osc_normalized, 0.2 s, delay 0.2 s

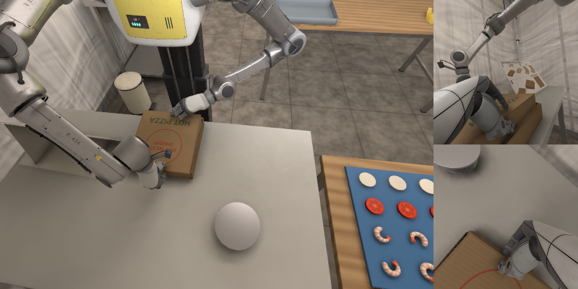R 479 51 909, -67 0 -75, 75 0 -67, 6, tips 16 34 135, 17 66 135, 7 47 80, -11 44 71. L 222 43 943, 6 -70 -71, -74 45 -50, 16, tips 15 -28 133, 16 -73 136, 7 -47 80, -11 -44 71. Base. Camera 787 314 1603, -54 -10 -84, -14 99 -3

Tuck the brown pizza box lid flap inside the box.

[0.000, 0.000, 0.000, 0.000, 0.000, 0.000, 0.90, 0.000, 0.000, 0.000, 0.000, 0.000, 0.000, 0.000, 0.000, 0.000, 0.000, 0.000, 0.000, -0.010, -0.003, -0.063, -0.014, 0.227, 0.015, 0.68, 0.000, 0.011, 0.009, 0.000, 0.000, 0.000, 0.000, 0.000, 0.000, 0.000, 0.000, 0.000, 0.000, 0.000, 0.000]
